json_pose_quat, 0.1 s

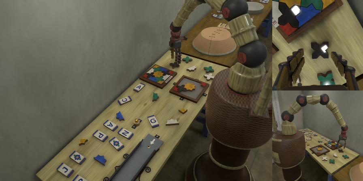R 463 -499 911, -1 2 -100, 58 -81 -2, 77. Base. Camera 252 1014 1963, 26 -70 -67, -96 -28 -8
{"arm": {"position": [0.463, -0.499, 0.911], "rotation": [0.010, -0.952, -0.305, 0.003], "gripper": 0.077}, "base": [0.000, 0.000, 0.000]}

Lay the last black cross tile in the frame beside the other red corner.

{"arm": {"position": [0.466, -0.509, 0.897], "rotation": [0.005, -0.951, -0.308, 0.000]}}
